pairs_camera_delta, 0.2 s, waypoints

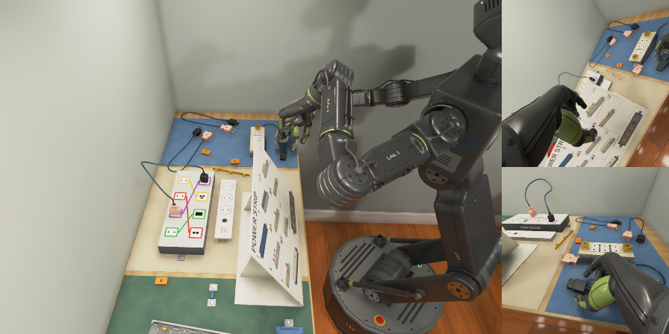R 138 -77 1418, -13 99 11, -98 -14 13, 23, tips 15 20 125, 15 74 125, 6 44 74, -10 40 66, -21 39 59. L 120 -86 1016, -2 86 50, 90 23 -36, 29, tips 15 -16 124, 15 -78 125, 6 -44 74, -9 -41 66, -21 -39 59. Base. Camera 1768, 1 -72 -70

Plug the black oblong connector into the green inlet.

R: position x=-1 y=+8 z=+7 rotation rx=+0.5 ry=+0.0 rz=+0.1 grip=-1 thumb thumb_x=+0 thumb_y=+0 thumb_z=+0 index index_x=+0 index_y=-1 index_z=+0 middle middle_x=-1 middle_y=+0 middle_z=-1 ring ring_x=+0 ring_y=+0 ring_z=+0 little little_x=+0 little_y=+1 little_z=-1 | L: position x=+0 y=+0 z=+0 grip=-1 thumb thumb_x=+0 thumb_y=+0 thumb_z=+0 index index_x=+0 index_y=+1 index_z=+0 middle middle_x=+0 middle_y=+0 middle_z=+0 ring ring_x=+0 ring_y=+0 ring_z=+1 little little_x=+0 little_y=+0 little_z=+0 | base forward=+0 left=+0 turn_left=+0.0
